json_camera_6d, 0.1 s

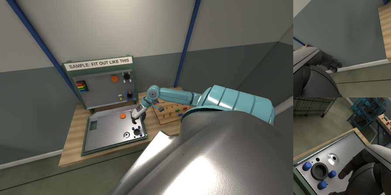R -49 151 620, 0 69 72, -89 32 -31, 19, tips 15 23 125, 15 70 126, 7 43 74. L -447 333 204, 0 69 72, 76 46 -45, 96, tips 15 12 123, 21 -106 124, 4 -106 125. Base. Head -50 46. Camera 633, 0 -69 -72
{"right": {"position": [-0.049, 0.151, 0.620], "rotation": [0.449, 0.644, -0.619, -0.893, 0.323, -0.312], "gripper": 0.019, "thumb": [0.015, 0.023, 0.125], "index": [0.015, 0.070, 0.126], "middle": [0.007, 0.043, 0.074]}, "left": {"position": [-0.447, 0.333, 0.204], "rotation": [0.646, -0.551, 0.528, 0.763, 0.464, -0.450], "gripper": 0.096, "thumb": [0.015, 0.012, 0.123], "index": [0.021, -0.106, 0.124], "middle": [0.004, -0.106, 0.125]}, "base": [0.000, 0.000, 0.000], "head": [-0.869, 0.804]}

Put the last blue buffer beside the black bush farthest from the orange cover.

{"right": {"position": [-0.004, 0.132, 0.638], "rotation": [0.386, 0.665, -0.639, -0.922, 0.278, -0.268], "gripper": 0.019, "thumb": [0.015, 0.023, 0.125], "index": [0.015, 0.070, 0.126], "middle": [0.007, 0.043, 0.074]}, "left": {"position": [-0.447, 0.334, 0.204], "rotation": [0.646, -0.551, 0.529, 0.763, 0.463, -0.450], "gripper": 0.096, "thumb": [0.015, 0.012, 0.123], "index": [0.021, -0.106, 0.124], "middle": [0.004, -0.106, 0.125]}, "base": [0.000, 0.000, 0.000], "head": [-0.869, 0.804]}
